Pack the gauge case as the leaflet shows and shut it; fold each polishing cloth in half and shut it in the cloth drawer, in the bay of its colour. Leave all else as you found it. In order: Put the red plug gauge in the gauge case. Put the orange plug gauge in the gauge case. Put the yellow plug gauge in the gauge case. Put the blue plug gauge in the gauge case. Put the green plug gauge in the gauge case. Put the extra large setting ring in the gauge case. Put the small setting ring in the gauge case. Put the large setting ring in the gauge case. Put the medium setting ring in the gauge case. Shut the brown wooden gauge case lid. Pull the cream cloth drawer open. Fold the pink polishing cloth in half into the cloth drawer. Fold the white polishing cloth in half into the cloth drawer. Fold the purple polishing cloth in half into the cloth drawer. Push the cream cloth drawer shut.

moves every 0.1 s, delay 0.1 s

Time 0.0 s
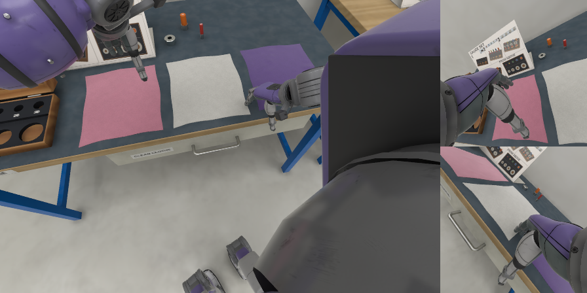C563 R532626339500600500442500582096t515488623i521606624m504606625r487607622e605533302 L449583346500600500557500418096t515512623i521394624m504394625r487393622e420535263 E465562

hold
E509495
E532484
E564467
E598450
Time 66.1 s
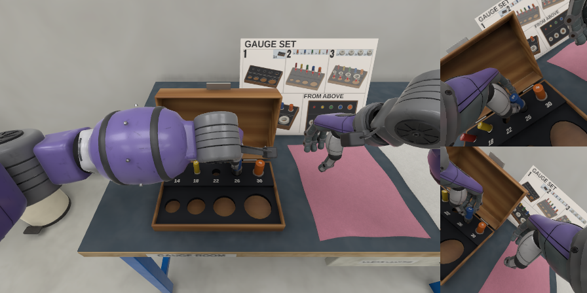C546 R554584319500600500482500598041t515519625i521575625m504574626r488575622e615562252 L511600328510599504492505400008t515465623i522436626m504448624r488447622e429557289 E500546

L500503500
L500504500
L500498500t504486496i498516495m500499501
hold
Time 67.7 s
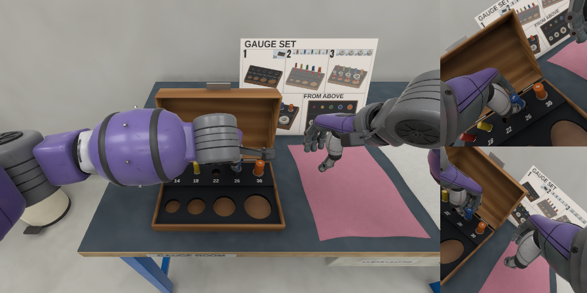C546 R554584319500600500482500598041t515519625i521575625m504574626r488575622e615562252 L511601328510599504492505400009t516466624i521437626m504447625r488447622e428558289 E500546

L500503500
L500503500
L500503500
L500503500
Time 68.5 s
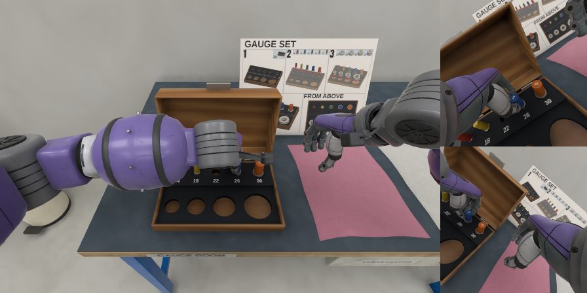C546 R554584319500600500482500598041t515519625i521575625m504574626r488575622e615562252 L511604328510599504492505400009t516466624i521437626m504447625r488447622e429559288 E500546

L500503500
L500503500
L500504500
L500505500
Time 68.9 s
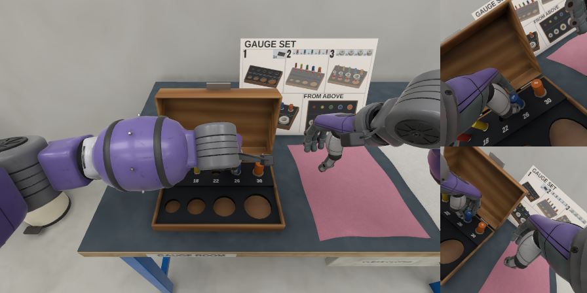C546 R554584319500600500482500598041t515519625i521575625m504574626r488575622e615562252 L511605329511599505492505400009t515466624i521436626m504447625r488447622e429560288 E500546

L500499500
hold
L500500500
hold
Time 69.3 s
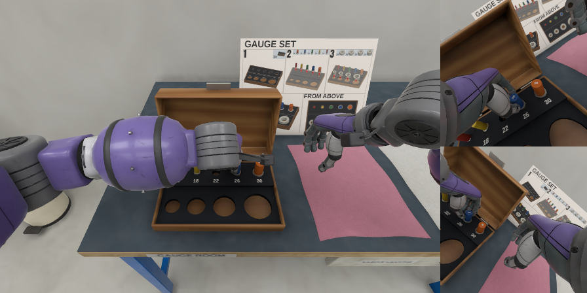C546 R554584319500600500482500598041t515519625i521575625m504574626r488575622e615562252 L511605329510599504492505400009t515466624i521437626m504447625r488447622e429560288 E500546

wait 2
Lt502492498i500509497
Lt500499500i500502500
Lt500501500i500499500m500499500r500499500
Lt500501500i500498500m500498500r500498500
Lt500502500i500498500m500497500r500497500
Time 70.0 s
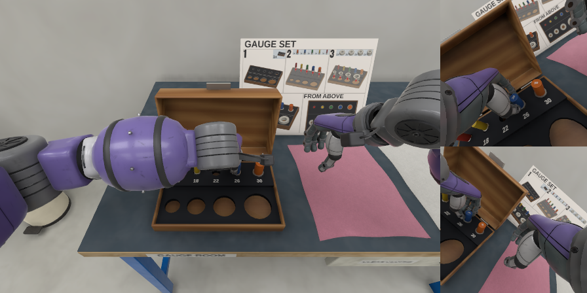C546 R554584319500600500482500598041t515519625i521575625m504574626r488575622e615562252 L511605329510599504492505400012t514468624i521435626m504446625r488447622e429560288 E500546

Lt500502500i500498500m500497500r500497500
Lt500507500i500494499m500489500r500491500
Lt500510500i500491499m500486500r500487500
Li500494499m500486500
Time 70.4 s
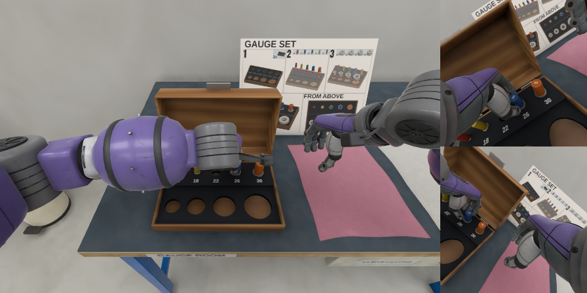C546 R554584319500600500482500598041t515519625i521575625m504574626r488575622e615562252 L511605329510599504492505400022t514472624i521431625m504438625r487440622e429560288 E500546

Lt501505500i500499500r500490500
hold
Lr500496500
hold
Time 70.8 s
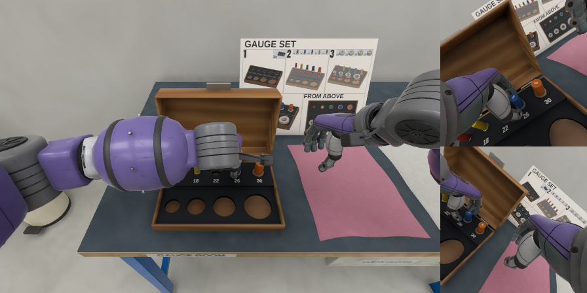C546 R554584319500600500482500598041t515519625i521575625m504574626r488575622e615562252 L511605329510599504492505400036t515479624i521428625m504428625r487428622e429560288 E500546

hold
L500499499
R502500500 L500494499
R504500500 L500487500
R507499499 L500478500
R509499499 L496472498
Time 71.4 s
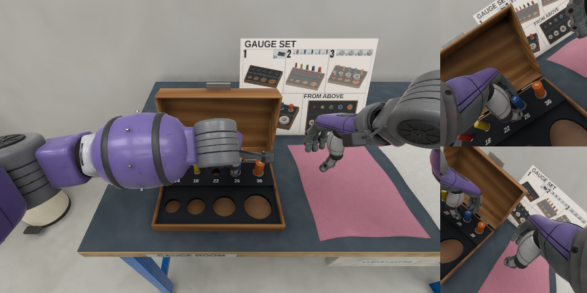C546 R555584319500600500482500598041t515519625i521575625m504574626r488575622e615562251 L511602328511599504492505400036t515479624i521428625m504427625r487427622e429558289 E500546

R511500499 L488472495499500501500
R512500498 L478477492498500502500
R513500498 L467483488498499503500
R513500499 L460487486498499504500
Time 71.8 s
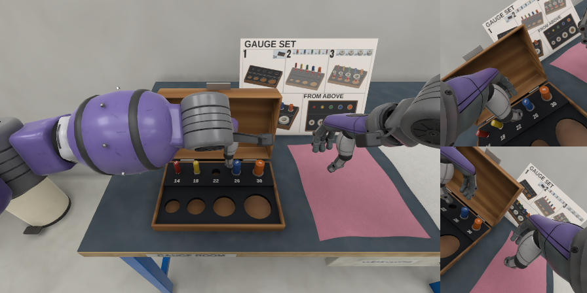C546 R559584319500600500482500598041t515519625i521575625m504574626r488575622e618559247 L506591326509600503492504400036t515479624i521428625m504427625r487427622e424552289 E500546

R513500499 L459491485498499504500
R513500499 L459492486498499504500
R513500499 L459492486498499504500
R513499499 L459491487498499504500
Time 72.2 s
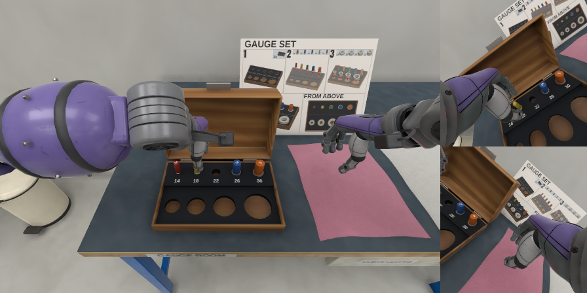C546 R565584318500600500482500598041t515519625i521575625m504574626r488575622e621555243 L488586320504600501494502400036t515479624i521428625m504427625r487427622e410548282 E500546

R513500498 L459492491499498503500
R513500498 L459492496
R513499499 L458491499
R513499499 L457490500499499500500
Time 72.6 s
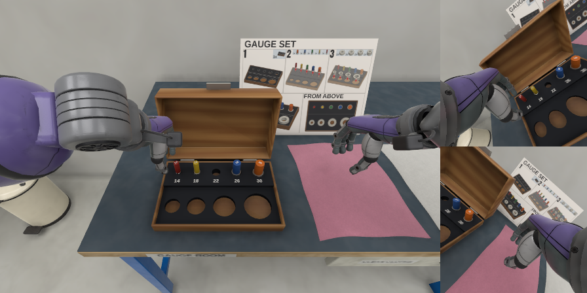C546 R571584318500600500482500598041t515519625i521575625m504574626r488575622e624550238 L470583316500600500496500400036t515479624i521428625m504427625r487427622e396544271 E500546

R513500499 L457489500499498500500
R514500499 L456489500500498500500
R513500499 L456489501500498500500
R512500499 L458490501
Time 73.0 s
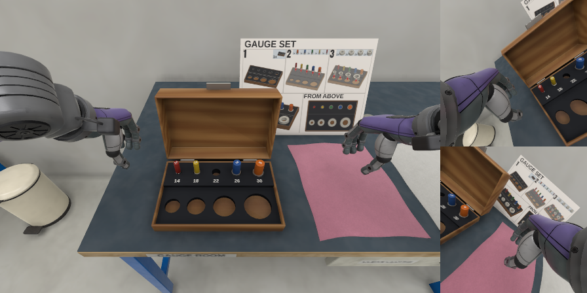C546 R577584317500600500482500598041t515519625i521575625m504574626r488575622e626544233 L451578315500600500498500400036t515479624i521428625m504427625r487427622e384539255 E500546

R511499499 L463491500500499500500
R509499499 L469493500
R506499499 L479495500500499501500
R504500500 L488498500
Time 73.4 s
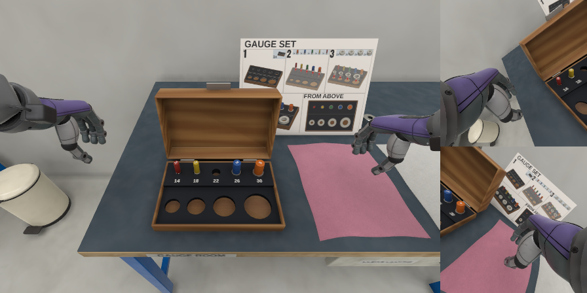C546 R581583317500600500482500598041t515519625i521575625m504574626r488575622e627538230 L435574316500600500499500400036t515479624i521428625m504427625r487427622e378535241 E500546

hold
L499500500
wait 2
B500501499
B500504497
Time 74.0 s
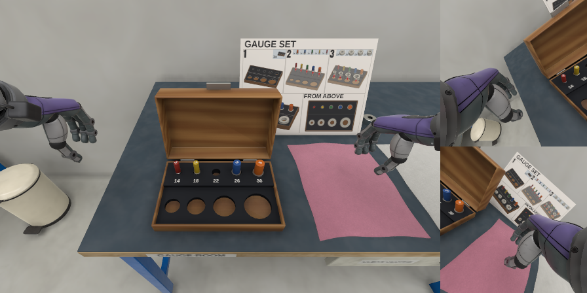C546 R582583317500600500482500598041t515519625i521575625m504574626r488575622e628536230 L432574315500600500500500400036t515479624i521428625m504427625r487427622e378534239 E500546

B501510492
B502516487
B502521483
R499500500 B503526479
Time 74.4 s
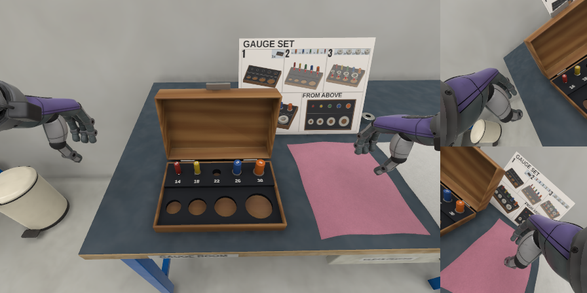C546 R582583317500600500482500598041t515519625i521575625m504574626r488575622e627537230 L432573315499600500500500400036t515479624i521428625m504427625r487427622e377534239 E500546

B503530476
B504532474
B504534472
B504536470
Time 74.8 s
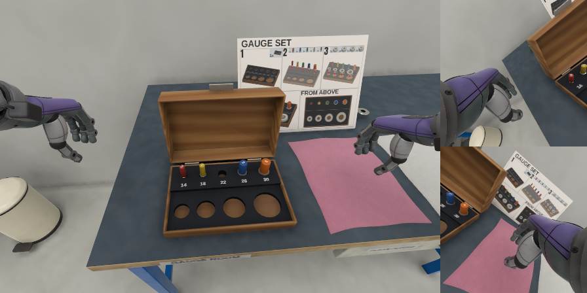C546 R582583317500600500482500598041t515519625i521575625m504574626r488575622e628536230 L432573315500600500500500400036t515479624i521428625m504427625r487427622e378534239 E500546

B504536471
B504535472
B504533473
B504530475
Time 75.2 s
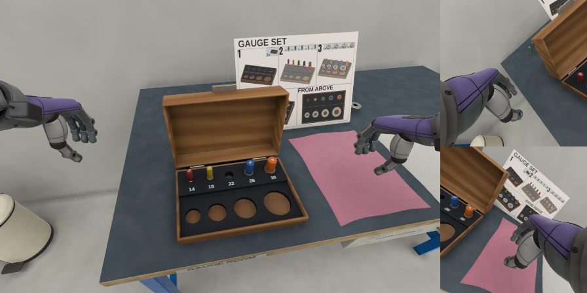C546 R582583317500600500482500598041t515519625i521575625m504574626r488575622e628536230 L432574315500600500500500400036t515479624i521428625m504427625r487427622e378534239 E500546

B503526479
B502522482
B502516486
B501511491
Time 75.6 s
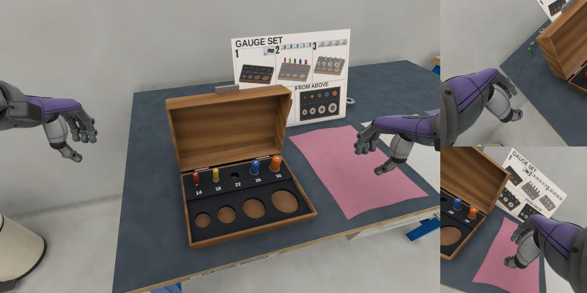C546 R582583317500600500482500598041t515519625i521575625m504574626r488575622e628536230 L432574315500600500500500400036t515479624i521428625m504427625r487427622e378534239 E500546

B500505495
hold
B500501499
B501502499
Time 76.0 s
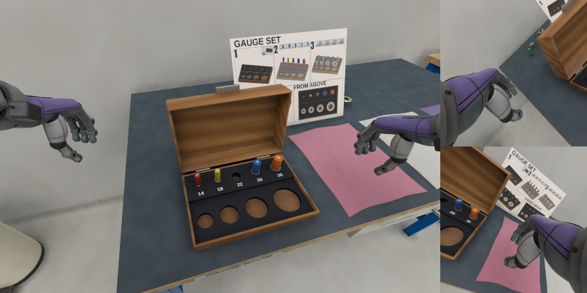C546 R582583317500600500482500598041t515519625i521575625m504574626r488575622e628536230 L432574315500600500500500400036t515479624i521428625m504427625r487427622e378534239 E500546

B501503498
B500504497
B500505496
B500506495
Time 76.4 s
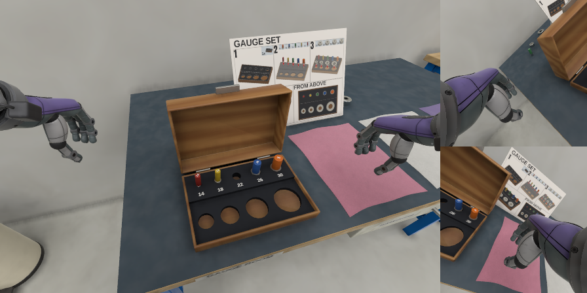C546 R582583317500600500482500598041t515519625i521575625m504574626r488575622e628536229 L432574315500600500500500400036t515479624i521428625m504427625r487427622e378534239 E500546

B501507495
B501508494
B501508494
B501508493
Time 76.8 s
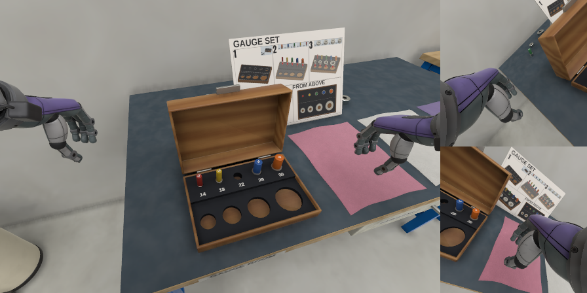C546 R582583317500600500482500598041t515519625i521575625m504574626r488575622e628536230 L432574315500600500500500400036t515479624i521428625m504427625r487427622e378534239 E500546

B501509493
B501509492
B501510492
B501510492
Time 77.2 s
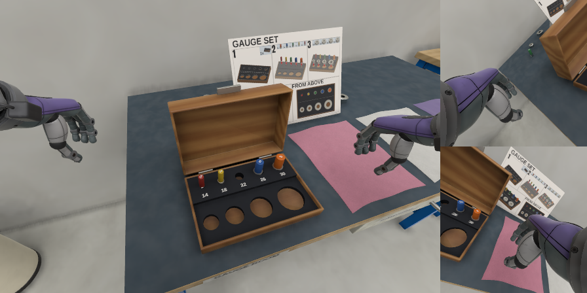C546 R582583317500600500482500598041t515519625i521575625m504574626r488575622e628536230 L432574315500600500500500400036t515479624i521428625m504427625r487427622e378534239 E500546

B501511492
B501511491
B501510491
B501510491
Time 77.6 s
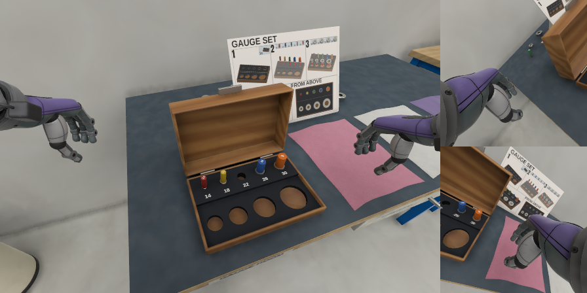C546 R582583317500600500482500598041t515519625i521575625m504574626r488575622e628536230 L432574315500600500500500400036t515479624i521428625m504427625r487427622e378534239 E500546

B501511491
B501511491
B501510492
B501510492
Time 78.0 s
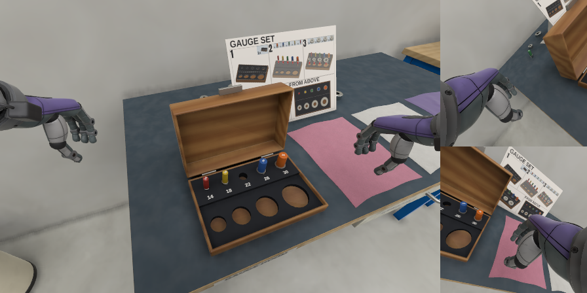C546 R582583317500600500482500598041t515519625i521575625m504574626r488575622e628536230 L432574315500600500500500400036t515479624i521428625m504427625r487427622e378534239 E500546

B501510492
B501509493
B501509493
B501508493
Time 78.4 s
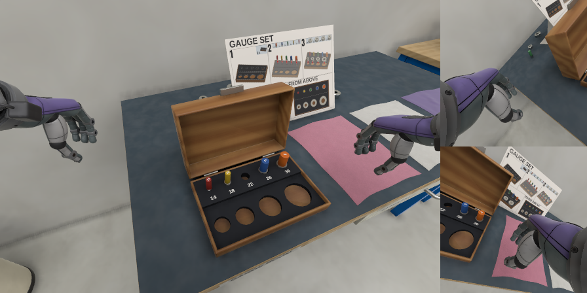C546 R582583317500600500482500598041t515519625i521575625m504574626r488575622e628536230 L432574315500600500500500400036t515479624i521428625m504427625r487427622e378534239 E500546

B500507494
B500506495
B501506496
B501505496
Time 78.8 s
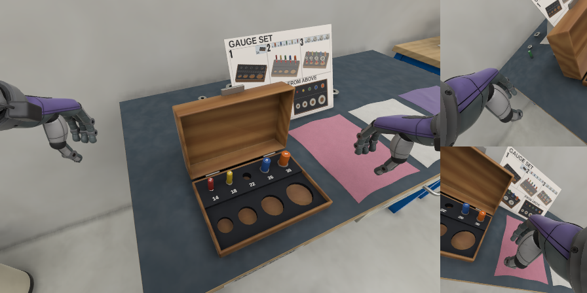C546 R582583317500600500482500598041t515519625i521575625m504574626r488575622e628536230 L432574315500600500500500400036t515479624i521428625m504427625r487427622e378534239 E500546

B500504496
B500503497
B500503498
hold
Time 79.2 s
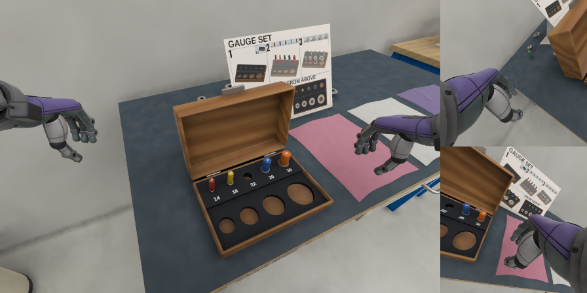C546 R582583317500600500482500598041t515519625i521575625m504574626r488575622e628536230 L432574315500600500500500400036t515479624i521428625m504427625r487427622e378534239 E500546

hold
hold
hold
hold
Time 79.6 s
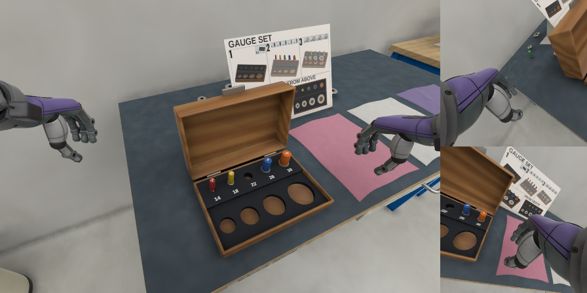C546 R582583317500600500482500598041t515519625i521575625m504574626r488575622e628536230 L432574315500600500500500400036t515479624i521428625m504427625r487427622e378534239 E500546

hold
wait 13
B499502498
B495506494
B491513489
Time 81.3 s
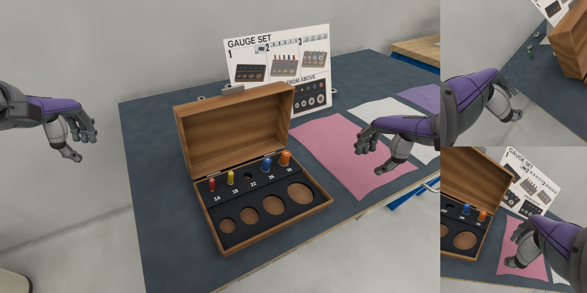C546 R582583317500600500482500598041t515519625i521575625m504574626r488575622e627536230 L432573315499600500500500400036t515479624i521428625m504427625r487427622e378534238 E500546

B486519484
B482525480
B479529476
B477532472
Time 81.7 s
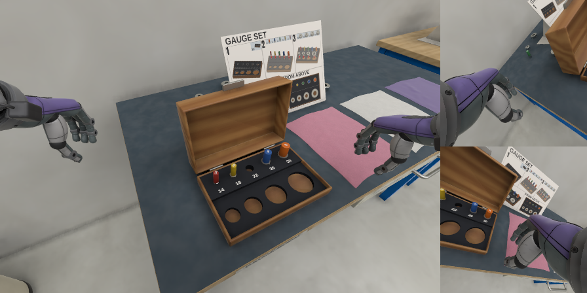C546 R582583317500600500482500598041t515519625i521575625m504574626r488575622e629536232 L432573315499600500500500400036t515479624i521428625m504427625r487427622e379534239 E500546

B476534470
B476535470
B475536470
B476534471
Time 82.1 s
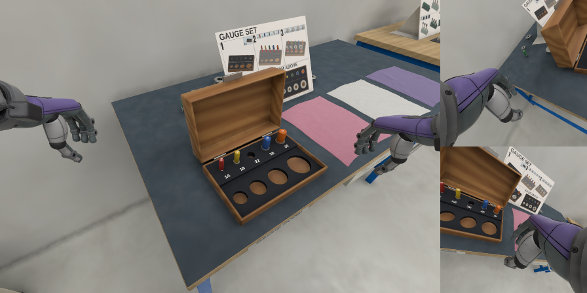C546 R582583317500600500482500598041t515519625i521575625m504574626r488575622e629536233 L432573315499600500500500400036t515479624i521428625m504427625r487427622e379534239 E500546

B478530474
B481527477
B485521481
B489516486
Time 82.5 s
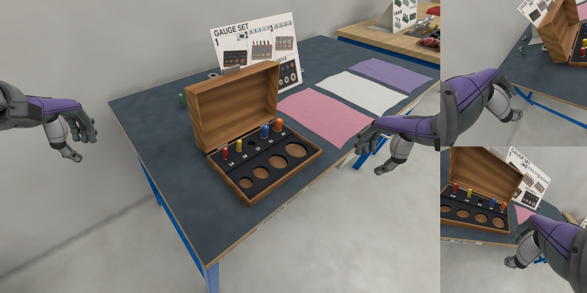C546 R582583317500600500482500598041t515519625i521575625m504574626r488575622e629536232 L432573315500600500500500400036t515479624i521428625m504427625r487427622e379534239 E500546

B493510492
hold
hold
hold
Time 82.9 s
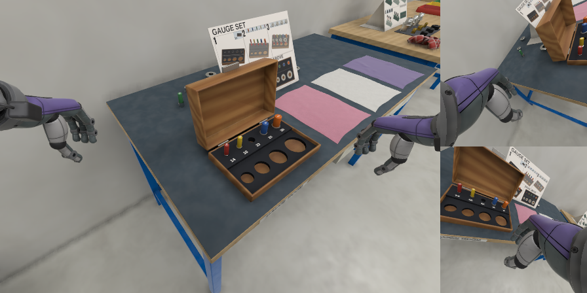C546 R582583317500600500483500598041t515519625i521575625m504574626r488575622e628536230 L432574315500600500500500400036t515479624i521428625m504427625r487427622e378534239 E500546

hold
hold
hold
hold
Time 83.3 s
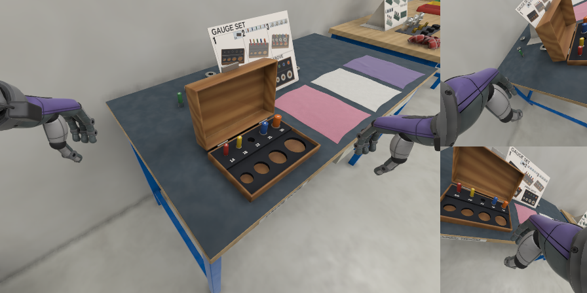C546 R582583317500600500482500598041t515519625i521575625m504574626r488575622e628536230 L432574315500600500500500400036t515479624i521428625m504427625r487427622e378534239 E500546

hold
hold
L502501498499500498500
L506503496498499495500
L510504494496499492500
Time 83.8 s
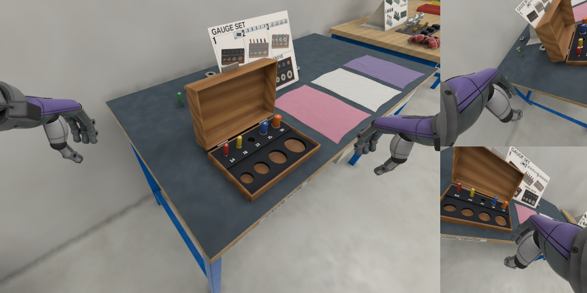C546 R582583317500600500482500598041t515519625i521575625m504574626r488575622e628536230 L433574315502600499500499400036t515479624i521428625m504427625r487427622e378534239 E500546

L514505492494499489500
L518505490492498486500
L521504488491496483500
L524502486489495480500
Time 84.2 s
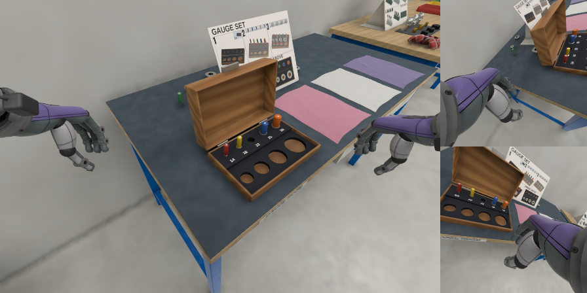C546 R582583317500600500482500598041t515519625i521575625m504574626r488575622e628536230 L440576311519598490502489401036t515479624i521428625m504427625r487427622e378534238 E500546

L528500484487494477500
L530497483485493474500
L530492484483491472500
L530486485481488470500
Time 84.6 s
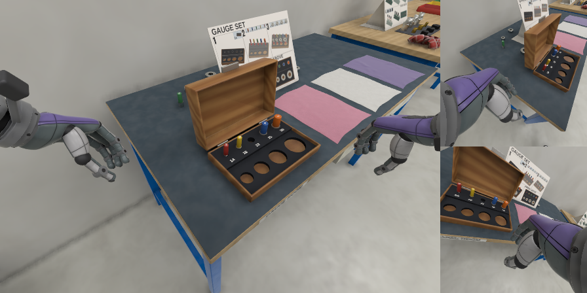C546 R582583317500600500482500598041t515519625i521575625m504574626r488575622e628536230 L454575303553581475504468405036t515479624i521428625m504427625r487427622e377535237 E500546

L529481488478486468500
L527475492476484467500
L523470497474482466500
L517465506472478464500e497495493
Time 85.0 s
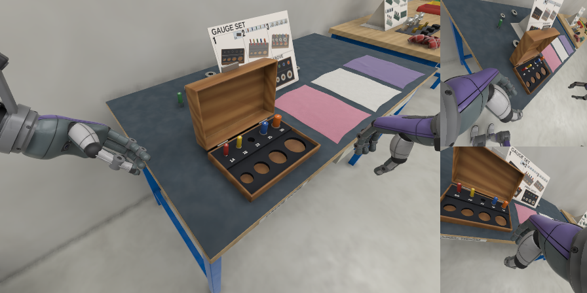C546 R582583317500600500482500598041t515519625i521575625m504574626r488575622e628536230 L467564299589537472501438422036t515479624i521428625m504427625r487427622e377535235 E500546

L509460516469474462500
L498459525467472462500
L488463531465472461500
L478469536463471461500
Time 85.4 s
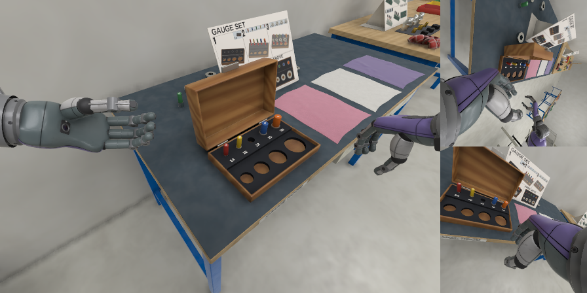C546 R582583317500600500482500598041t515519625i521575625m504574626r488575622e628536230 L470544308597476507481413455036t515479624i521428625m504427625r487427622e376534231 E500546

L469477540461470460500
L461487540460470460500
L450493543459468458500
L437497546458463452500
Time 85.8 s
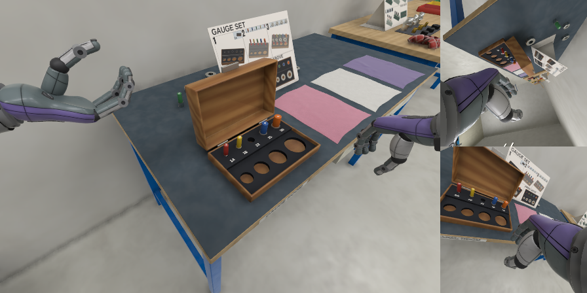C546 R582583317500600500482500598041t515519625i521575625m504574626r488575622e628536230 L453535328554450568440421489036t515479624i521428625m504427625r487427622e376533228 E500546

L431505540459462450500
L431516528460463449500
L436523516463464449500
L442530505466464449500
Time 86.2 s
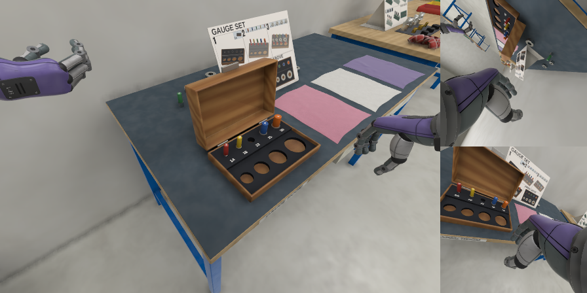C546 R582583317500600500482500598041t515519625i521575625m504574626r488575622e628536230 L421540344479493597406474477036t515479624i521428625m504427625r487427622e376532226 E500546

L452533495469466452500
L462533487472467455500
L472532481473467457500
L481529478475470461500
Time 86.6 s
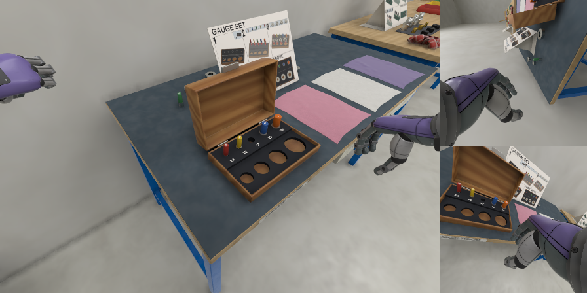C546 R582583317500600500482500598041t515519625i521575625m504574626r488575622e628536230 L400557339454559566427518434036t515479624i521428625m504427625r487427622e375530224 E500546

L488525476478472465500
L493520476480474470500
L497517477482477474500
Re499500500 L500513479484480478500e500503498
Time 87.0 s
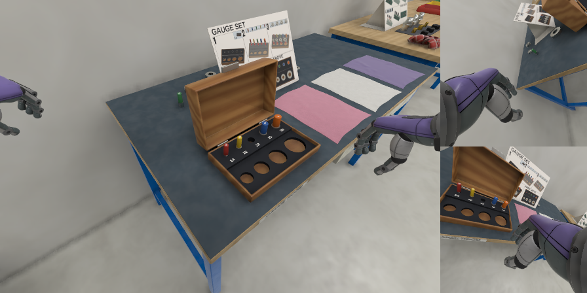C546 R582583317500600500482500598041t515519625i521575625m504574626r488575622e628536230 L397569327474593525471518406036t515479624i521428625m504427625r487427622e375530223 E500546

L502509482487484483500
L502506485489487486500
L502504488491490489500
L502503493494494494500
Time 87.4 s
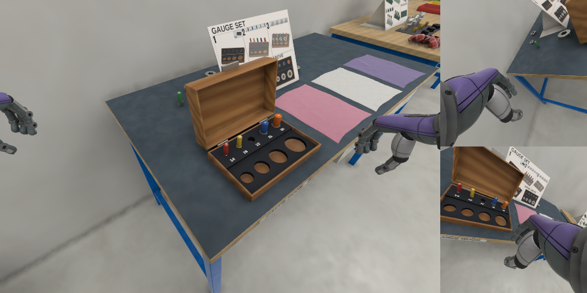C546 R582582317500600500482500598041t515519625i521575625m504574626r488575622e628536229 L398572319496600504497504400036t515479624i521428625m504427625r487427622e375529222 E500546

L501502496497497497500
hold
L500500500
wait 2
B500501499
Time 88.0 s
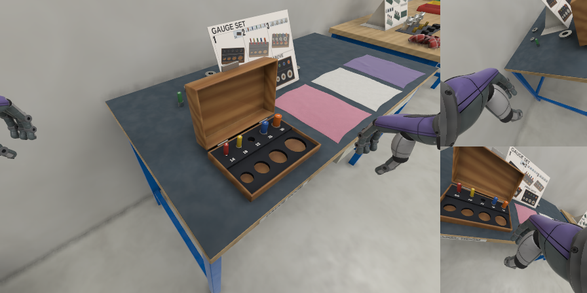C546 R582583317500600500482500598041t515519625i521575625m504574626r488575622e628536229 L399573317500600500501500400036t515479624i521428625m504427625r487427622e375529222 E500546

B501504493
B502509483
B503515473
B504520464
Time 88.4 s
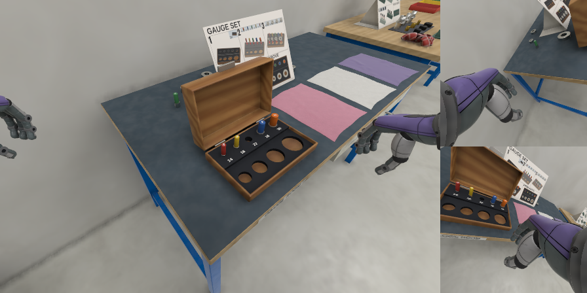C546 R582583317500600500482500598041t515519625i521575625m504574626r488575622e628536231 L399573317500600500501500400036t515479624i521428625m504427625r487427622e376529220 E500546

B505524457
B505529450
B506532444
B507534440
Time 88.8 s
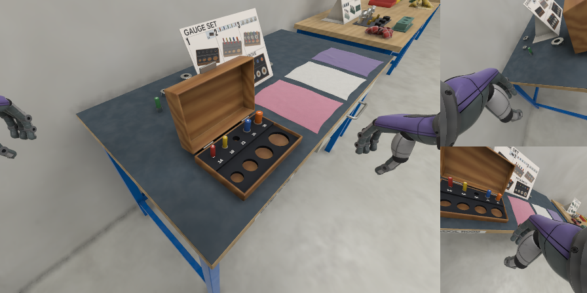C546 R582583317500600500482500598041t515519625i521575625m504574626r488575622e628535232 L399573317500600500501500400036t515479624i521428625m504427625r487427622e376529219 E500546

B508535438
B508536436
B508535436
B508534438
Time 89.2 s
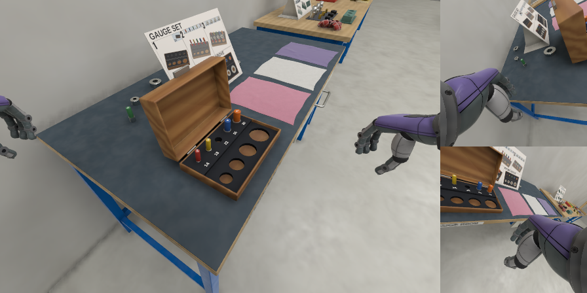C546 R582583317500600500482500598041t515519625i521575625m504574626r488575622e629535232 L399573317500600500501500400036t515479624i521428625m504427625r487427622e377529218 E500546

B507532443
B506530447
B505526454
B504521462
